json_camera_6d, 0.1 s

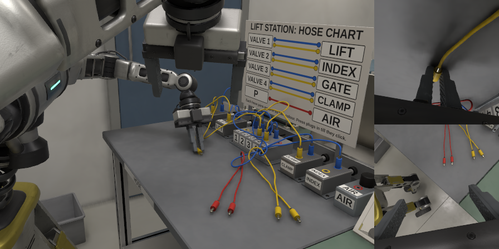R 12 -49 483, 4 63 77, 99 10 -13, 100. L 33 72 1047, 17 98 -14, 94 -12 33, 12. Base. Camera 431, 0 -94 -33
{"right": {"position": [0.012, -0.049, 0.483], "rotation": [0.161, -0.769, 0.619, 0.986, 0.103, -0.130], "gripper": 0.100}, "left": {"position": [0.033, 0.072, 1.047], "rotation": [-0.310, 0.186, 0.932, 0.935, -0.117, 0.335], "gripper": 0.012}, "base": [0.000, 0.000, 0.000]}

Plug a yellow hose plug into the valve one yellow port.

{"right": {"position": [0.012, -0.049, 0.483], "rotation": [0.161, -0.769, 0.619, 0.986, 0.102, -0.130], "gripper": 0.100}, "left": {"position": [0.034, 0.051, 1.040], "rotation": [-0.309, 0.185, 0.933, 0.935, -0.119, 0.334], "gripper": 0.000}, "base": [0.000, 0.000, 0.000]}
